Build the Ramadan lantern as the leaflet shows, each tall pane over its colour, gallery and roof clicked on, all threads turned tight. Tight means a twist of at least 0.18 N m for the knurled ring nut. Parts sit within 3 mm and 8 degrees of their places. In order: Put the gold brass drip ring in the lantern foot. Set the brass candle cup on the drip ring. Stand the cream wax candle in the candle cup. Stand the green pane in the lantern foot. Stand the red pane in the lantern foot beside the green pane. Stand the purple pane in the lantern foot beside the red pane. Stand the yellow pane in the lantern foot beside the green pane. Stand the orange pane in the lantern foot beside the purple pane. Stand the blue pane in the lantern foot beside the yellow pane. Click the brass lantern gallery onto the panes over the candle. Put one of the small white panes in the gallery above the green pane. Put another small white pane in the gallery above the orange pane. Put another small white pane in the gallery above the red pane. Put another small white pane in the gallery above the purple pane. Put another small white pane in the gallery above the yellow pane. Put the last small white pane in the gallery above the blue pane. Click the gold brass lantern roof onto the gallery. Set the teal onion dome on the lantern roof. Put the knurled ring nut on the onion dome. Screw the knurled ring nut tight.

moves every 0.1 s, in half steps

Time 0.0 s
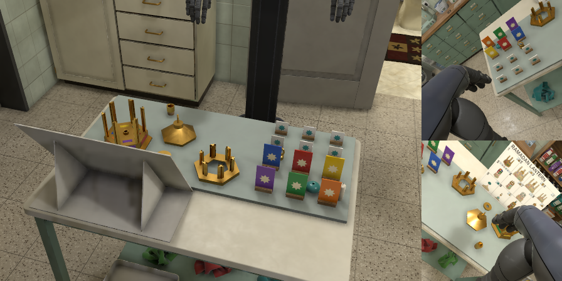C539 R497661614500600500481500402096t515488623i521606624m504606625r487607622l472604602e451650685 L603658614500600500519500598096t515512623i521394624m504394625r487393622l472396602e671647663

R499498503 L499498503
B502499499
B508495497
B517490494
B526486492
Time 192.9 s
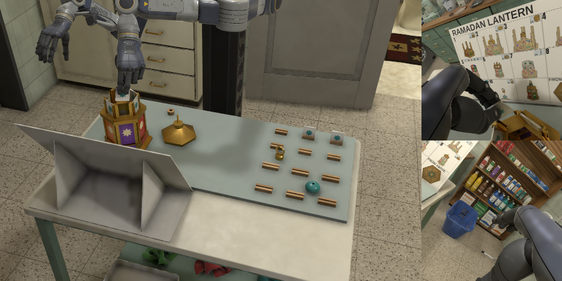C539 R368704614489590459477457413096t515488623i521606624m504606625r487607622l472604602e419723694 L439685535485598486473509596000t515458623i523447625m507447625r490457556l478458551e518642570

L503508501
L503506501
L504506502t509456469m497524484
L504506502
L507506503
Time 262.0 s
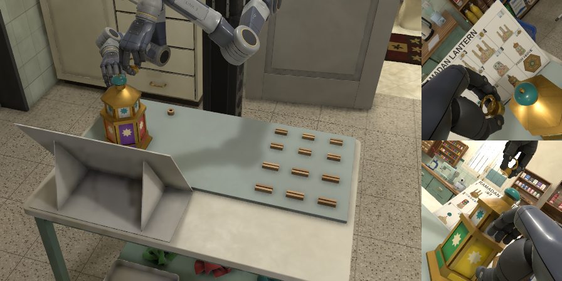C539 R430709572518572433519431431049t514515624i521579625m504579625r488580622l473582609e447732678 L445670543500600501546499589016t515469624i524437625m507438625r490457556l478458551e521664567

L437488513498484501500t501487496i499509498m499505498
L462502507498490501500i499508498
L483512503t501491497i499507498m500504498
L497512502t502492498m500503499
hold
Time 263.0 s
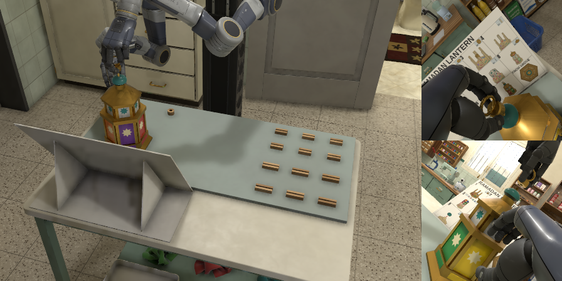C539 R430709572518572433519431431049t514515624i521579625m504579625r488580622l473582609e447732678 L435671545500600500539500592016t515470624i524438625m506438625r490457556l478458551e513661571

L507508503499500503500
L505508504t501493498i499505498m500501499
L504506502500504500500t501494498i499505498
L503506501500510500500
L501504502500520500500t501492498i499506498m500502499l501500501
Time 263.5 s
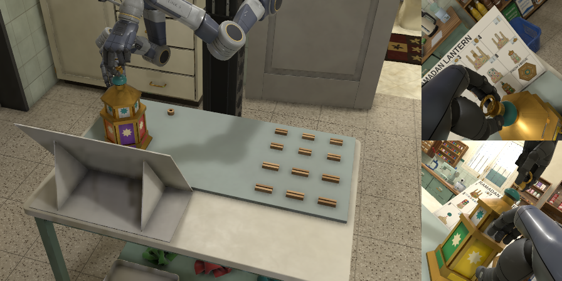C539 R430709572518572433519431431049t514515624i521579625m504579625r488580622l473582609e447732678 L435674545499600500542501591017t515470624i523437625m506438625r490457556l478458551e514664570

L503502501500530500500t501487497i499508498m500504499
L504502502500534500500t501485496i499509497m500505498l501500500e524506490
L504504502500536500500
L503502501500538500500t501487496i498510497
L503502501501540502500t501489497i498509498
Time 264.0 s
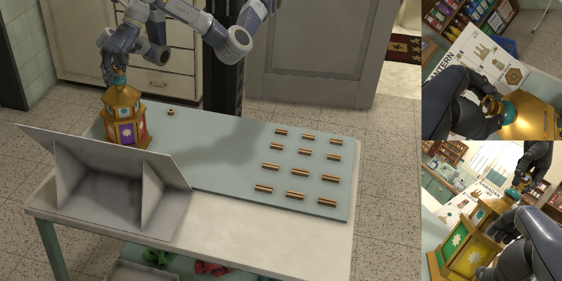C539 R430709572518572433519431431049t514515624i521579625m504579625r488580622l473582609e447732678 L435675545500600500569500573016t515469624i524437625m506438624r490457556l478458551e520666568

L503500501501546502500t501488496i498510497
L503502501500552500500
L503500501500558500500t501489497i499509497m500504499
L503500501500564500500t501488497
L503500501500574500500t501486496i499510497m500505498
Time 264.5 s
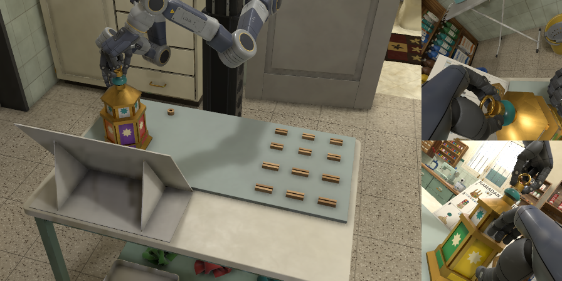C539 R430709572518572433519431431049t514515624i521579625m504579625r488580622l473582609e447732678 L435675545499600501596500530016t515469624i524438625m506439625r490457556l478459551e522668567

L503500501500582500500
L501500502500574500500t501487496i498509497m500504498
L502498503500554500500t501488497m500503499
L502498503498530501500t501489497
Lt500492498i499507498m500502499
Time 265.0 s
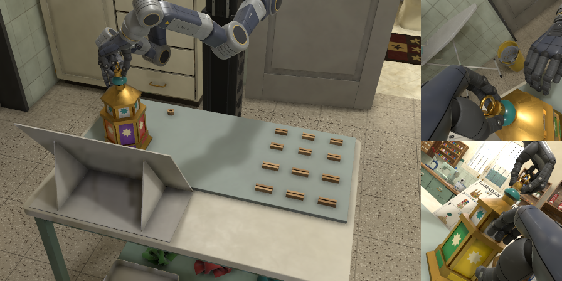C539 R430709572518572433519431431049t514515624i521579625m504579625r488580622l473582609e447732678 L435675544499600501597501474016t515469624i523438625m506439625r490457556l478459551e516662569

L504498502500502500500t500493498m500501499
hold
hold
L504500502497488499500i499506498
L504500502497470499500t500497499i499503499m500501500e518514491
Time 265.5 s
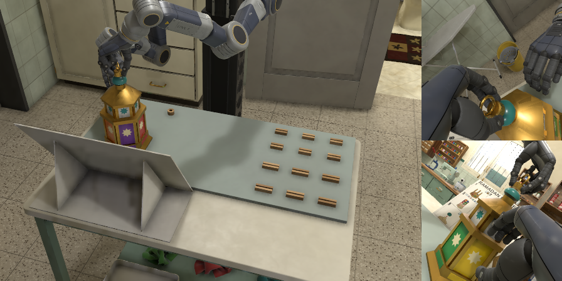C539 R430709572518572433519431431049t514515624i521579625m504579625r488580622l473582609e447732678 L435675545500600500597500477017t515470624i524438625m506438624r490457556l478459551e517663569

L504500502499440498500t501500500i500499500m500499500
L506500501500414500500t501502500i500498500m500498500
L504500502500402500500t501503500i500497500m500497500
L502498503500398500500t501504500i500497500m500497500
L502498503500398500500e486486504
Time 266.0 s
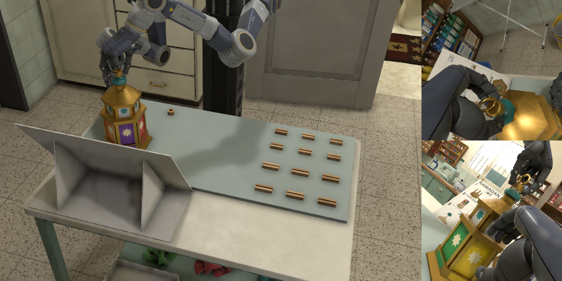C539 R431709572518572433519431431049t514515624i521579625m504579625r488580622l473582609e447732678 L436676545501600500586499551024t515473624i524433626m506434625r490457556l478459551e522668568

L501498502498400501500m500499500
L499498503500400500500i500499500m500499500r500501502l500501501
L500498504500398500500m500499500r500502503l500501503
L500498504500398500500i500499500m500499500r500503504l500501503e425462539
Re495498503 L500498504500402500500m500499500r500501505l501501505
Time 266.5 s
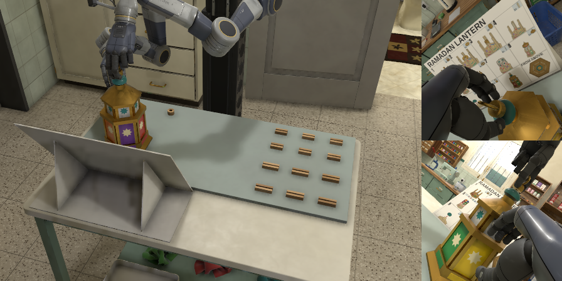C539 R430709572518572433519431431049t514515624i521579625m504579625r488580622l473582609e447732678 L436676545500600500508500600027t515475624i524432625m506432625r490459559l478460554e508660574

L502498503500424500500
L502500503500448500500t500497500i500505500m500503500r500500505l501501505
L504500502500472500500t500496500m500504500
L504500502500490500500i500505500m500504501l500500502
Lt500497501m500503501
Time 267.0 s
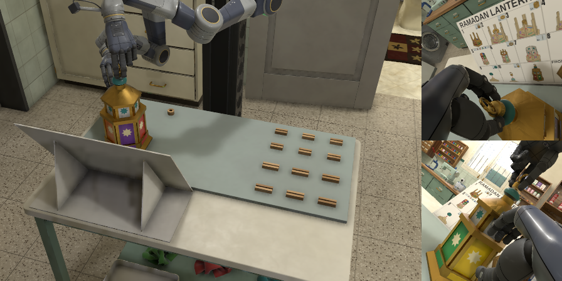C539 R430709572518572433519431431049t514515624i521579625m504579625r488580622l473582609e447732679 L435676545500600500465500594021t515472624i524436626m506435625r490460566l479461560e498655581

L501498502500506500500t500494499i499504499m500502499
L501498502500520500500t502479492i498511496m500509495r500500498l500500498
L504500502500536500500t504469486i497517493m499513492r500500497
L504498500500562500500t503476491i498514495m500510496l501500497e553522460
L504498500500584500500t502483494i499513496m500506498r500500497
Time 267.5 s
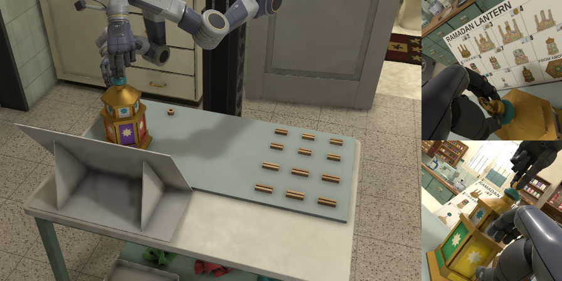C539 R430709572518572433519431431049t514515624i521579625m504579625r488580622l473582609e447732679 L435676545500600500493500600014t515468623i523437625m505440623r490460563l479461557e504659576

L504498500500594500500t502484495i499512497m500505499r500500497l501499497
L503498501500594500500t502483494
L503498501500594500500i498511496r500500497l500500498e560528475
L503498501503596501500t501486496i498510497m500504499l500500498
L503498501503596501500t501489497i498508497m500502499r500499497l500500498
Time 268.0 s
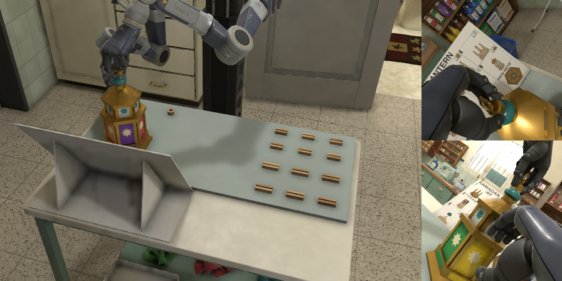C539 R430709572518572433519431431049t514515624i521579625m504579625r488580622l473582609e446732679 L436676545501600500573500568015t515468623i525437625m506439624r490460559l479460554e521667568

L501498502500594500500t501491497i498508498l500499498
L501498502500594500500t500492498i498507498m501501500
L501498502501590502500i499509498r500499499l500499499
L502498503501572502500t501489497i498510497m500503499l500499499
L502498503500548500500t501491498i499507498m500502499
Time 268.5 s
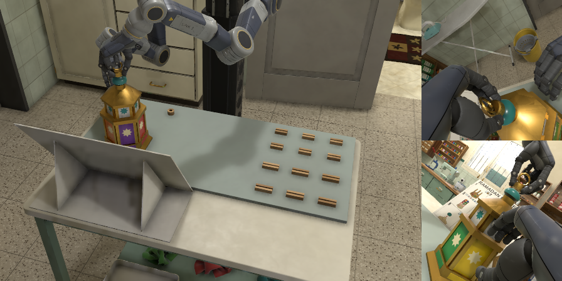C539 R430709572518572433519431431049t514515624i521579625m504579625r488580622l473582609e446732679 L435676544500600500600500493016t515469624i524437626m506439625r490458557l478459552e520666568

L504498502500514500500t501497499i499502499m500501499e497486499
L504498502500480500500t500501500i500499500m500499500r500501500l500501501
L505498504500444500500t500502500i500497500m500497500
L505498504499416498500t501503500i500496500m500496500
L504500502500406500500t501504500i500496500m500497500
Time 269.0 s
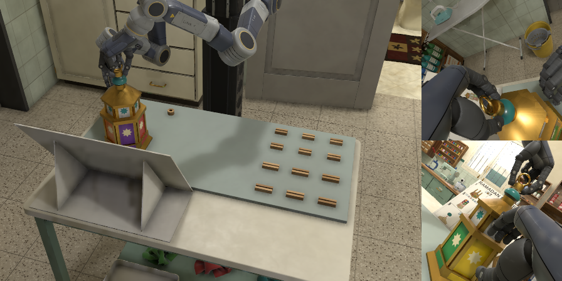C539 R431709572518572433519431431049t514515624i521579625m504579625r488580622l473582609e447732679 L436676545501600500597499522022t515471624i524434626m506435625r490459557l478459552e522667567

L501500502500404500500t501502500i500497500m500498500
L501500502500402500500t500501500
L500498504498402501500m500499500r500500501e462476511
L500498504500404500500t500501500m500498500r500501502l501501504
L500496504500404500500r500499505
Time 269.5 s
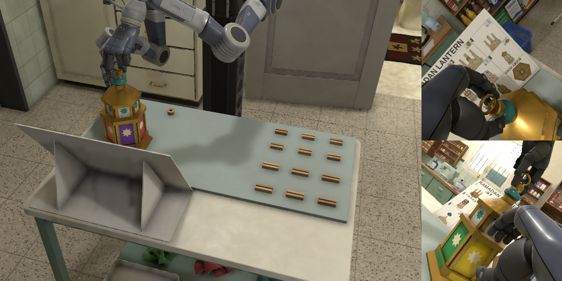C539 R430709572518572433519431430049t514515624i521579625m504579625r488580622l473582609e446732679 L436676545500600500542500591027t515474624i524431626m506433625r491459558l478460553e515664570

L500498504500402500500r500501504l500501502
L502500503499406498500l500500502e424460544
L502498503499426498500r499500502
L502498503500450500500r500500502
L504500502500476500500r500500502l500500502
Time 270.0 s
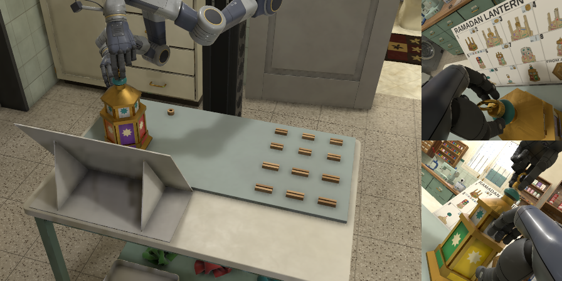C539 R430709572518572433519431431049t514515624i521579625m504579625r488580622l473582609e447732679 L435676545500600500470500595028t515474624i524431626m506432625r490460563l478460557e499655580

Lr500500502
Lr500500502l500500502
L503498501500500500500m500500501r500500502
Ll501500501
Lt500501500
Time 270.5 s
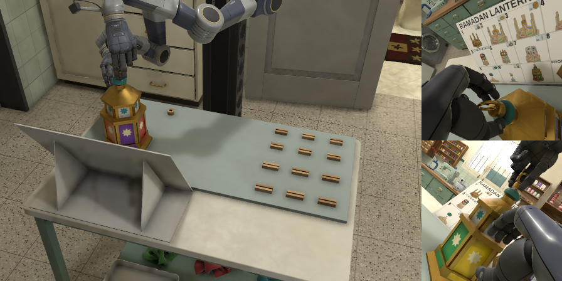C539 R430709572518572433519431431049t514515624i521579625m504579625r488580622l473582609e447732679 L436676545500600499467500594028t515474624i524431626m506431625r490460566l478461559e498655581

L502500503t500497501i500505500m500504500
L502500503500498500500i500506500m500506500
L501500502t500496500i500506500
Lt500495499i499503499m500503499
L501498502500506500500t501486496i499507498m500506497r500499498l500500498
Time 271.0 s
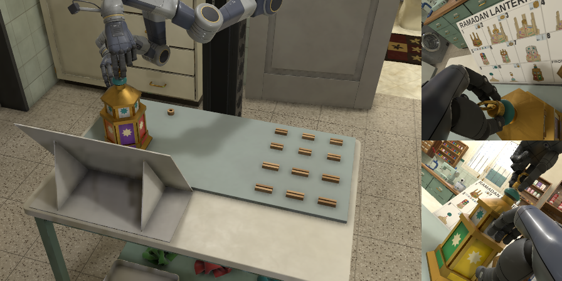C539 R430709572518572433519431431049t514515624i521579625m504579625r488580622l473582609e447732679 L435676545500600500466500594019t515471624i524436626m506437626r490460566l479461560e498655581

L502498503500520500500t501484495i499508497m500507497r500500497
L504498502501536502500t502482494i499510497m500508497l501500497
L503498501501562502500t501484495r500500497
L503498501500584500500i498511497r500500497l501500498e566526455
L503496501500592500500i498510497r500500497l500500498
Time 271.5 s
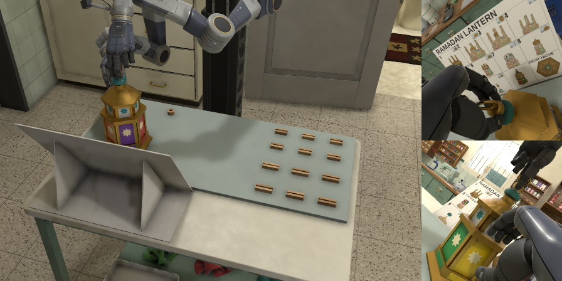C539 R430709572518572433519431431049t514515624i521579625m504579625r488580622l473582609e447732679 L435676545500600500502500600015t515468624i524437625m506439625r490460562l479461556e508660573

L503498501500594500500t502486496i498509498m500506498r500500497l500500498
L503498501501594502500t501488496i499507498m500505498l500500498
L501498502503594501500t501490497i499506498m500504498r500499497l500499498
L501498502500594500500t501492498i499505498m500503499l500499498e530512488
L501498502500594500500t501493498m500502499l500499498
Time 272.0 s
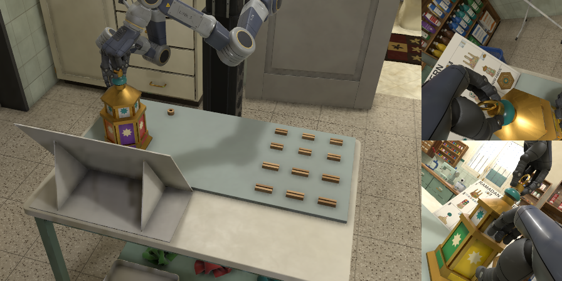C539 R431709572518572433519431431049t514515624i521579625m504579625r488580622l473582609e447732679 L435676545501600500584499554016t515469624i524437625m506439625r491459558l479460553e522667567

L502498503500594500500r499499499
L502498503500592500500t500491498i499506499m500503499r499499499l500499499
L502498503499574503500t500489497i499508498m500504498r499499499
L502498503499548503500t500491498i499506499m500504499
L502498503500512500500t500497499i500502499m500501499
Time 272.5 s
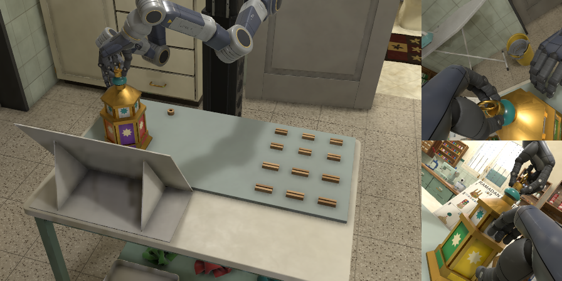C539 R430709572518572433519431431049t514515624i521579625m504579625r488580622l473582609e447732679 L435676544500600500599500489016t515469624i524437625m506439625r490458556l478458551e519664568

L502498503499480498500t500501500i500499500m500499500r500500501l500501500
L504498502499444498500t501502500i500497500m500497500e524514493
L504498502500418500500t501503500i500496500m500496500
L504498502500406500500t501503500i500496500m500496500
L502500503500402500500
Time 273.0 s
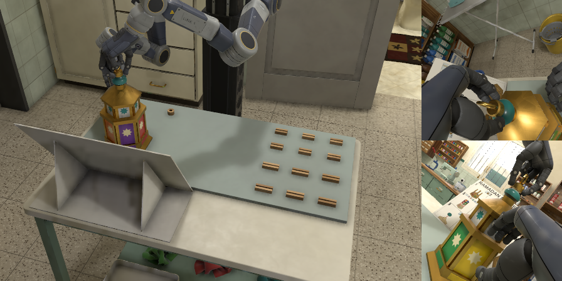C539 R431709572518572433519431431049t514515624i521579625m504579625r488580622l473582609e447732679 L436676545501600500592499539024t516473624i524433625m506434625r490458557l478459551e523667567

L500500504500402500500m500498500r500500502l501500501
L499498503498404501500t500501500r500501503e462474511
L501498502500404500500m500499500r500502503l501501505
L502498503500402500500r500502504l500501504
L500498504499402498500
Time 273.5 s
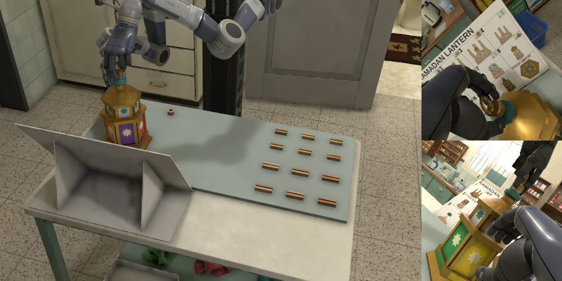C539 R431709572518572433519431431049t514515624i521579625m504579625r488580622l473582609e447732679 L435676545499600501525500597027t515474624i524432626m506432625r490460561l479460555e512662571

L500498504499406498500t500501500m500499500l500500502
L502498503499426498500r500500502e440466544
L504500502500450500500t500496500i500505500m500504500r500499503l501501503
L506500501500474500500i500506500r500499503
L504500502500490500500t500496500m500504500
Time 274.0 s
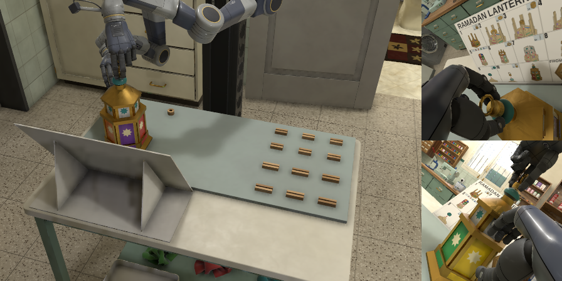C539 R430709572518572433519431431049t514515624i521579625m504579625r488580622l473582609e447732679 L435676545500600500467500594022t516472624i524435626m506434625r490460565l479461559e498655581

Lt500497499i500503499m500501500
L502498503500506500500t501485495i499508497m500506497r500500498l500499499
L502498503500520500500t502473490i498514495m499511495r500500497l501500497
L503498501500536500500t503470487i497517494m499513494r500500497l501500497
L504498500500562500500t503472489i497518494r500500497l501500497
